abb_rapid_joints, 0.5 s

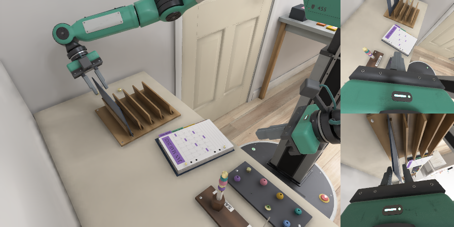R joints 47 40 -21 33 78 -103 -104, 626 -522 142, -10 65 -76, -98 6 18, 30. L joints 92 36 -128 120 34 -12 -138, 460 10 220, 14 -73 -67, -98 -18 0, 0. Torso joints 767. Base. Camera 851 152 617, -46 -58 -67, -77 64 -2
T_ROB_R: MoveAbsJ [47.3,40.0,-21.1,33.4,77.8,-103.0,-103.9], vmax, fine, tool0;
T_ROB_R: g_MoveTo 29.9;
T_ROB_L: MoveAbsJ [91.5,36.0,-127.9,119.8,33.8,-12.3,-137.6], vmax, fine, tool0;
T_ROB_L: g_MoveTo 0.0;
Set_torso [767.1];
Set_base [0.0,0.0,0.0];

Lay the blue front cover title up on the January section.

T_ROB_R: MoveAbsJ [47.3,40.0,-21.1,33.4,77.9,-103.1,-103.9], vmax, fine, tool0;
T_ROB_R: g_MoveTo 0.0;
T_ROB_L: g_MoveTo 0.3;
Set_base [-0.1,0.1,0.0];
